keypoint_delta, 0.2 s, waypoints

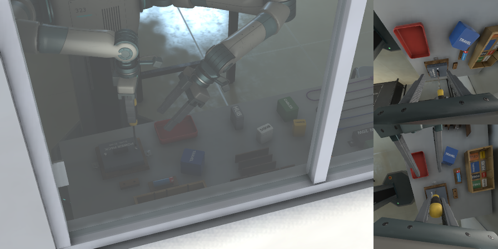R -179 1260 1318, 0 100 0, -6 0 -100, 29. L -83 1311 1353, -64 75 -19, 28 0 -96, 70. Base. Camera 1446, -1 70 71, 100 1 0

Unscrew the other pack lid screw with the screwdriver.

R500499500510500465489500533 L500500500500500500500500500 B500500500
